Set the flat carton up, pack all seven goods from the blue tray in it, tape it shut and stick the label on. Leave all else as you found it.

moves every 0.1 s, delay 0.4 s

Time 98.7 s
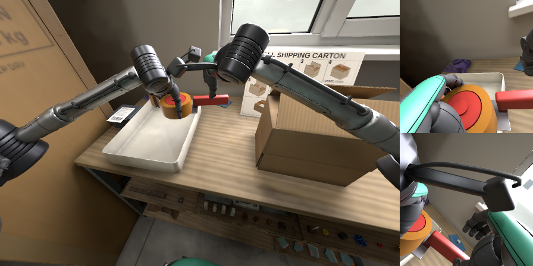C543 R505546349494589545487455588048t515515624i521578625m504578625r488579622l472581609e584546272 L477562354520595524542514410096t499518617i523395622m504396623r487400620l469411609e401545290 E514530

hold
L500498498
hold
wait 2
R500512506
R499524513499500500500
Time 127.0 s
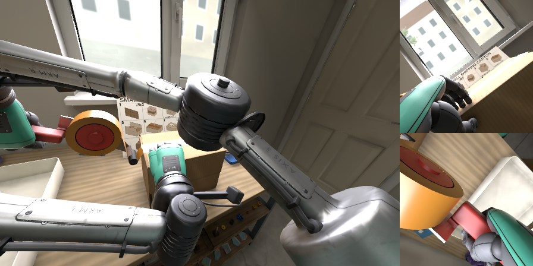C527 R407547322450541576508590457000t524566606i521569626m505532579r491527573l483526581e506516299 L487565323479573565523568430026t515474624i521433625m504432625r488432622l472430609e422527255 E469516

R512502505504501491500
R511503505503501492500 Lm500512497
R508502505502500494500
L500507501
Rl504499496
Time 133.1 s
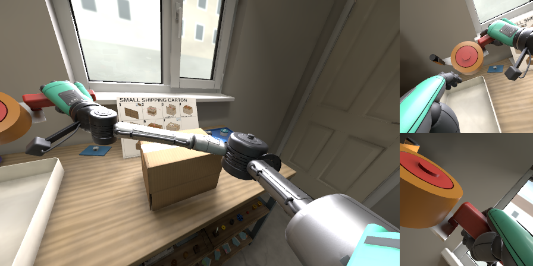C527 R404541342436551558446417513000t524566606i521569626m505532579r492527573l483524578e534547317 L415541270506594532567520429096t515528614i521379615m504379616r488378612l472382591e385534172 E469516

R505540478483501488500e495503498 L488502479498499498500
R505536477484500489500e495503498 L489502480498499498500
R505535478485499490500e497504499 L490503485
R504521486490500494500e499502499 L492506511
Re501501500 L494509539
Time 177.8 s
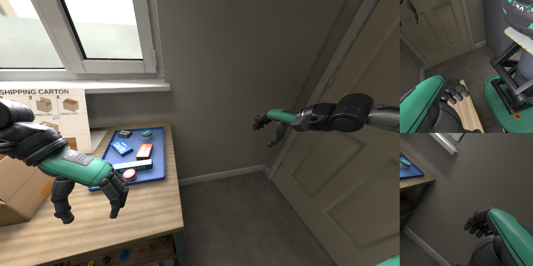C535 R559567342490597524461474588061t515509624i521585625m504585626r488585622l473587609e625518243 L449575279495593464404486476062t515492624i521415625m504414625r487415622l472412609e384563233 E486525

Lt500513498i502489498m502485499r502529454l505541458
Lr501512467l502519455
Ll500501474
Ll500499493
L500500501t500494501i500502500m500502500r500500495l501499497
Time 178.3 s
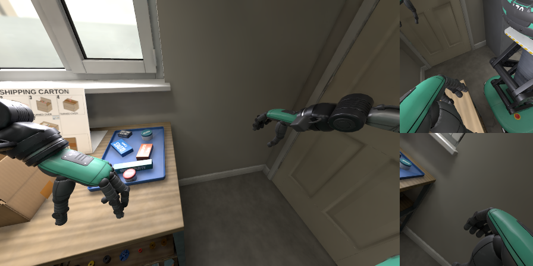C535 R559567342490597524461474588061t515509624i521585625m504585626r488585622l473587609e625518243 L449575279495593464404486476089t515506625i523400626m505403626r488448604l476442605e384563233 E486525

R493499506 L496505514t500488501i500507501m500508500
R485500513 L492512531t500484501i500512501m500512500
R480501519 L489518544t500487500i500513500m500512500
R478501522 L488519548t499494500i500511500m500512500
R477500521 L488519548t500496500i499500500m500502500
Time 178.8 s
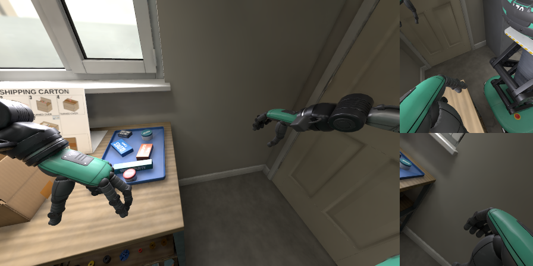C535 R559567342490597524461474588061t515509624i521585625m504585626r488585622l473587609e625518243 L449575279495593464404486476096t515511623i524396625m506394625r490460570l479461562e384564233 E486525

R477499519 L488519548t500486500i500504501m500506500r500499498l500500499
R477499519 L488519548t500498500i500504500m500504500r500500499l500501500
R477500520 L488519548t500492500m500505500r500500499l500500499
R478500520 L488519547t500505500m500501500r500500501l500500501
R479500518 L489518543
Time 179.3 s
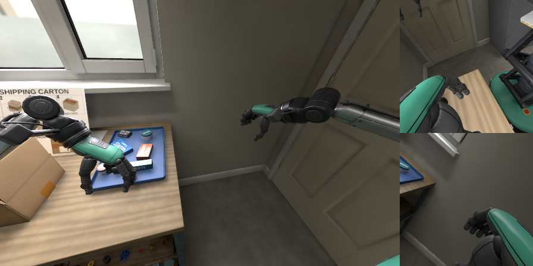C536 R549568351490597523461475588061t515509624i521585625m504585626r488585622l473587609e624537259 L444584301496593463404486476068t515494624i524411626m506411625r490460567l479461560e391566244 E486525

R486500511 L493511528
L497504511l501500500
hold
hold
L500499500
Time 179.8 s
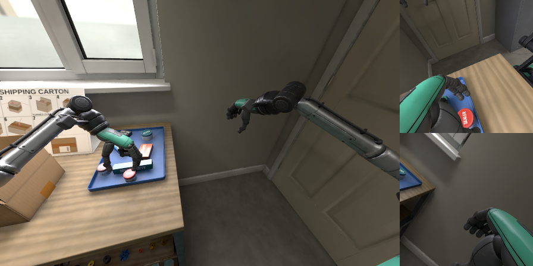C536 R537568362490597523460475588061t515509624i521585625m504585626r488585622l473587609e612555276 L438594326496593463404486476059t515489624i524415626m506415625r490460566l478461560e404562260 E486525

hold
hold
L500499501
hold
hold
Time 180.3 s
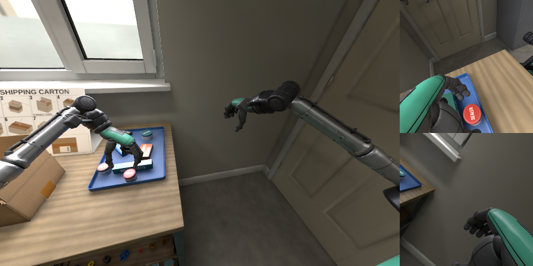C535 R535568363490597524460474588061t515509624i521585625m504585626r488585622l473587609e611556278 L437596329495593464404486476061t515491624i524415626m506415625r490460566l479461560e406562263 E486525

hold
E505501
E525503
E556506
E590510
E616513
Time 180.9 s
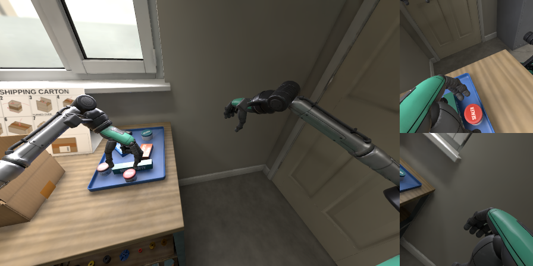C535 R536568363490597524460474588061t515509624i521585625m504585626r488585622l473587609e611556277 L437595329495593464404486476061t515491624i524415626m506415625r490460566l479461560e406561263 E486525

E628514
E624513
E604511
E571508
hold
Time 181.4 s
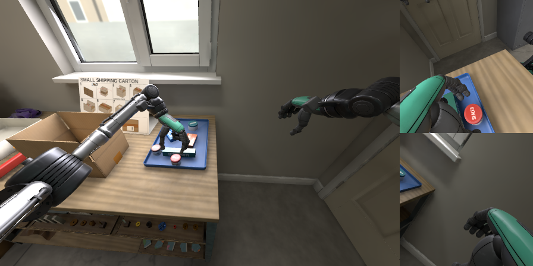C538 R584566340499597526496474597061t515509624i521585625m504585626r488585622l473587609e622555233 L480594346482593468402486514061t515491624i524415626m506415625r490460566l479461560e427560296 E508528

hold
hold
hold
hold
hold
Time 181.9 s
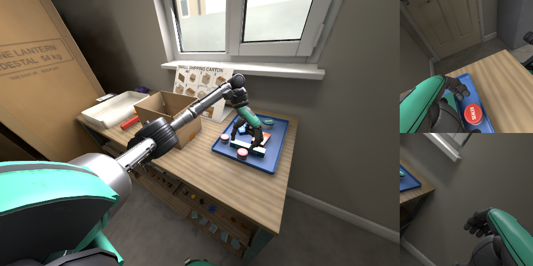C539 R626566293511597524538474589061t515509624i521585625m504585626r488585622l473587609e614554180 L534594343470593479417486554061t515491624i524415626m506415625r490460566l479461560e464560321 E534531

hold
L500499499
L499499498 B502500500
L498500497 B504500500
R500500501 L497500496 B505500500
L496500495 B507500500
L495500493 B508500500
L495500492 B509500500
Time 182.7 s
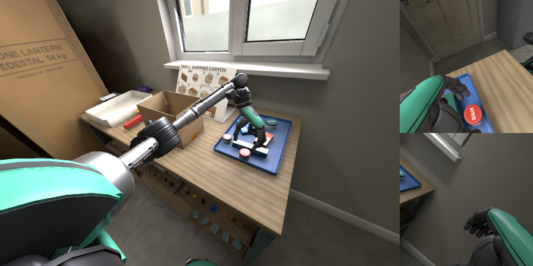C539 R626566292511597524539474588061t515509624i521585625m504585626r488585622l473587609e613554179 L535594342470593479418486555061t515491624i524415626m506415625r490460566l479461560e465560321 E534531

L494500492 B510500500
L494500491 B510500500
L495501492 B510500500
L495499492e490501501 B510500500
L495499492e491500501 B509500500
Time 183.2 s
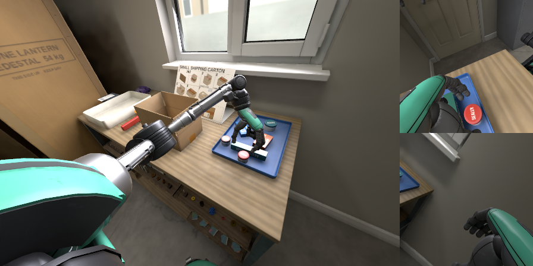C539 R626566292511597524539474588061t515509624i521585625m504585626r488585622l473587609e613554179 L532594339470593480418486555061t515491624i524415626m506415625r490460566l479461560e461562320 E534531

L495500493 B508500500
L496499494 B507500500
L497499496 B505500500
L498499497 B503500500
hold
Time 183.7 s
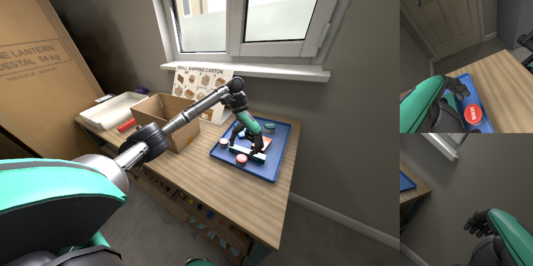C539 R626566292511597524539474589061t515509624i521585625m504585626r488585622l473587609e613554179 L529594334470593479418486555061t515491624i524415626m506415625r490460566l479461560e455564320 E534531

L499500499
hold
hold
hold
hold
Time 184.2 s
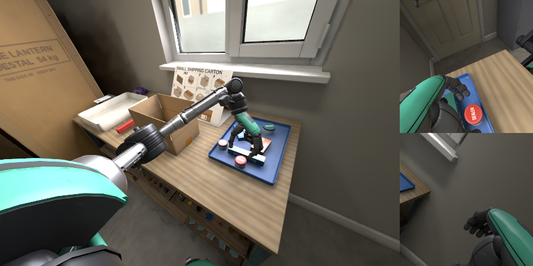C539 R626566292511597524539474589061t515509624i521585625m504585626r488585622l473587609e613554179 L528594333470593479418486555061t515491624i524415626m506415625r490460566l479461560e453564320 E534531

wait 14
R500502500 L500499500
R500506500e500511503 L500498500e500504502
R500511500e500520504 Le500509504
R500515501e501524505 L500499500e500513506
R501516501e502524505 Le501514507
R500518500499500500500e502526504 Le501516508
R500518499e503527505 Le502517509
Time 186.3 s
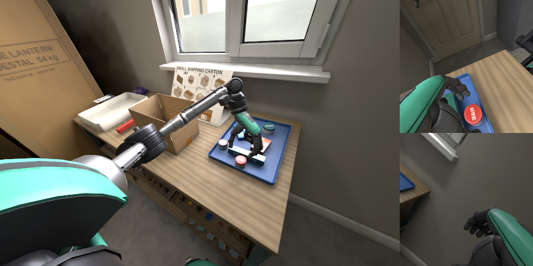C539 R626566292511597524539474588061t515509624i521585625m504585626r488585622l473587609e613555179 L528593333470593479418486555061t515491624i524415626m506415625r490460566l479461560e453564320 E534531

R500517499e503527504 Le502518509
R499517500e503526504 L499499499e503517509
R500514500e502522503 L500500499e503515507
R499509500e501518503 Le503512506
R499505499501500500500e501514502 L500500500
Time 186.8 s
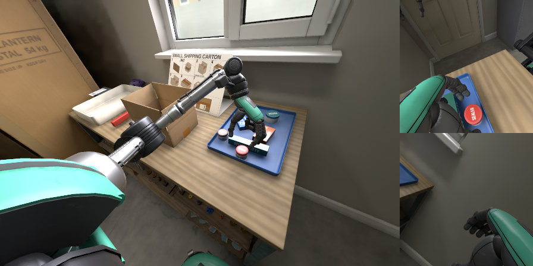C542 R623564288511597523538475589061t515509624i521585625m504585626r488585622l473587609e611557177 L525581328470593479417486555061t515491624i524415626m506415625r490460566l479461560e450561320 E534531

Re500509502
R500499499
hold
hold
hold
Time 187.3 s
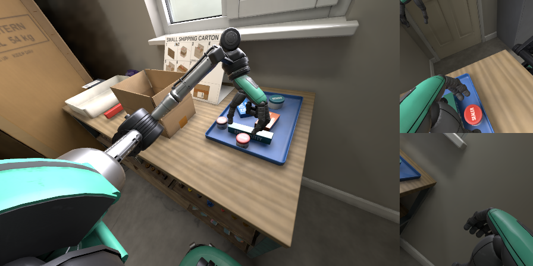C544 R620560285511597524537474589061t515509624i521585625m504585626r488585622l473587609e610558175 L521570324470593479417486554061t515491624i524415626m506415625r490460566l479461560e448557318 E534531

L502509497505501497500e490499499
L503517495510502493500e481499499
L502520495510502493500e481503497
L501521496507502495500e487507496
L501519499
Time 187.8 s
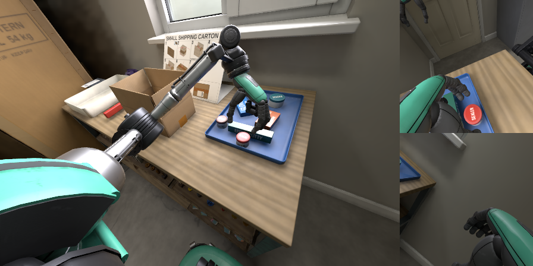C544 R619559285511597524537474589061t515509624i521585625m504585626r488585622l473587609e610558176 L521570324470593479417486554061t515491624i524415626m506415625r490460566l479461560e448557318 E534531

R500501500 L500517500501500499500
L500515500
L500513499
L500507500
L500502500
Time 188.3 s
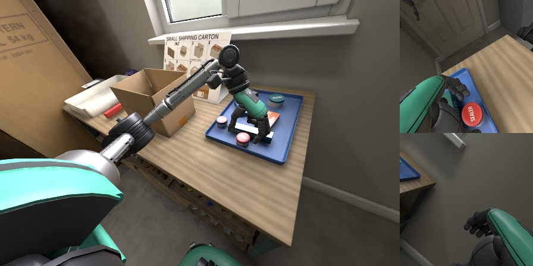C544 R620560285511597524537474589061t515509624i521585625m504585626r488585622l473587609e610558176 L523581323478597493418486555061t515491624i524415626m506415625r490460566l479461560e441559317 E534531

hold
hold
hold
hold
L499500499
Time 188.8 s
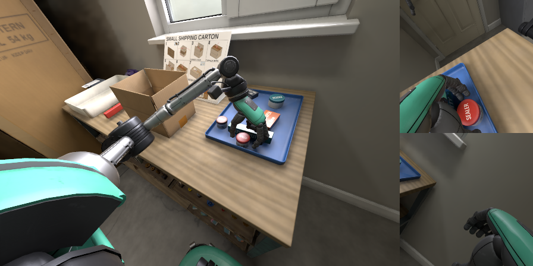C544 R620560285511597524537474589061t515509624i521585625m504585626r488585622l473587609e610558175 L523586323479598493417486555061t515491624i524415626m506415625r490460566l479461560e440561316 E534531

L498500499
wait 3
Lt500494500i500505500m500506500
Lt500489500i500511500m500511500
Lt500488500i500512500m500512500
Lt500489500i500512500m500512500
Lt500490500i500506500m500510500
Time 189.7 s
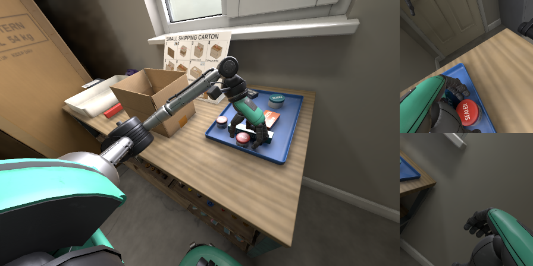C544 R620560285511597524537474589061t515509624i521585625m504585626r488585622l473587609e610558175 L522586322479598493417486555061t515491624i524415626m506415625r490460566l479461560e439561316 E534531

Lt500499499i500501499m500501499
L500500500t501492498i499503499m500503498r500500498l500500498
Lt501485496i499507498m500506497r500500497
Lt501483496i499508498m500508497l501500497
Lt501483496i499510498m500509497r500500497
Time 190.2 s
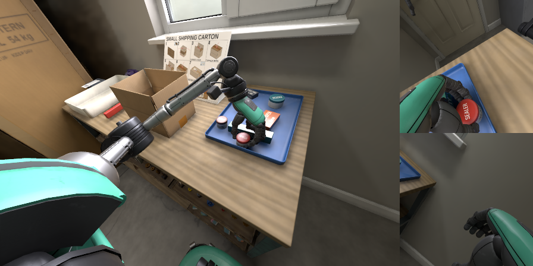C544 R620560285511597524537474589061t515509624i521585625m504585626r488585622l473587609e610558175 L522586322479598493417486555038t515481625i524429626m506428626r490460566l479461560e439561316 E534531

Lt501484497r500500497l501500497
Lr500500497
Lr500500497l500500498
L499484500m499509498r500499497l500500498
L498458501500499500500
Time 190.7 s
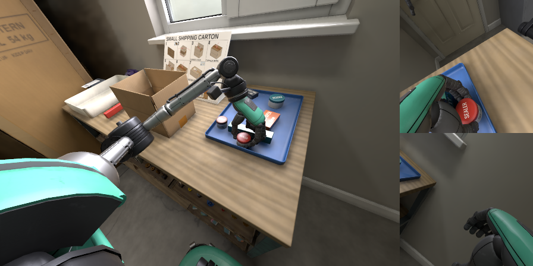C544 R620560285511597524537474589061t515509624i521585625m504585626r488585622l473587609e610558175 L522586322479597493417486555036t515479624i524429625m507428625r490460563l479461557e440561316 E534531

L490442505500497501500r500499497l500499498
L477441512500493502500e490470509
L464449519500489503500e475466506
L455456524500486503500r500499499l500499499e467468500
L451461526500485503500e465470496
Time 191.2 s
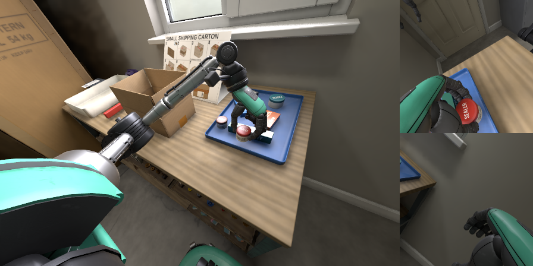C544 R620560285511597524537474589061t515509624i521585625m504585626r488585622l473587609e610558175 L520571323479597493416486553035t515479624i524429625m506428625r490459558l479460553e441556318 E534531

L451463526501484504500e469474494
L451464526501484504500r499498499e474475493
L451463527501485504500e477473492
L449466528500486504500e480475491
L447471528500486504500e483480491
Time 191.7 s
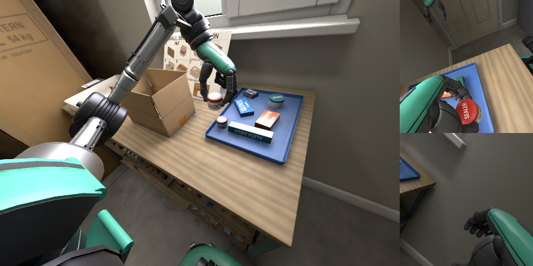C544 R620560285511597524537474589061t515509624i521585625m504585626r488585622l473587609e610558175 L500549334476596488408481533035t515479624i524429625m506428625r490458556l478459551e428542319 E534531

L445476529501487503500e483478490
L444483531501488503500e482475488
Re500499500 L442489532501490503500e484473486
Re500501500 L442494532501491503500e489474488
L442500532501492503500e495479491
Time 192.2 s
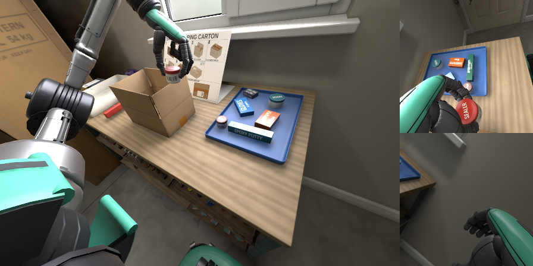C544 R619560285511597524537474589061t515509624i521585625m504585626r488585622l473587609e610558175 L472532349474595482403475506035t515479624i524429625m506428625r489457556l478459551e416529314 E534531

L442507532501492503500e501485497
L450522527501493503500e499497498
L465542519501495503500
L480557512
L492565506501499501500
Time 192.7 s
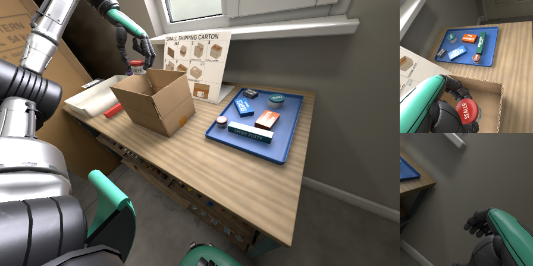C544 R620560285511597524537474589061t515509624i521585625m504585626r488585622l473587609e610558175 L441528366474594478405471488035t515479624i524429625m506428625r489457556l478459551e409517308 E534531

L499566502
L500566500
L501559499t500484497
L501547499
L501535500
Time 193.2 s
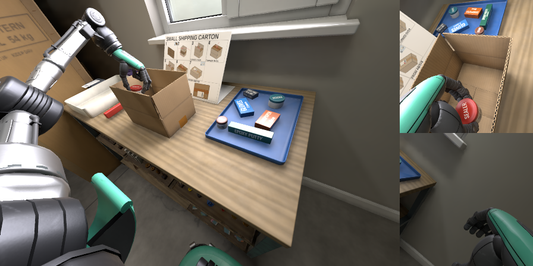C544 R620560285511597524537474589061t515509624i521585625m504585626r488585622l473587609e610558175 L428555374474594476407469482035t515479624i524429625m506428625r489457556l478459551e404523306 E534531

L500525500
L500515500
L500506500
hold
hold
